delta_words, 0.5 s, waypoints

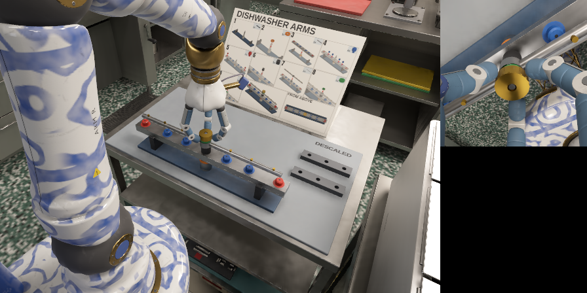R -20 459 536, 1 100 0, -8 0 -100, 34, tips 0 -25 146, 22 8 146, -20 16 147. Base. Camera 598, 2 68 73, 100 -3 0

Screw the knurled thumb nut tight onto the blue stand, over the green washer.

R up 6 open 23t500488500i509510500m488503500 B500500500
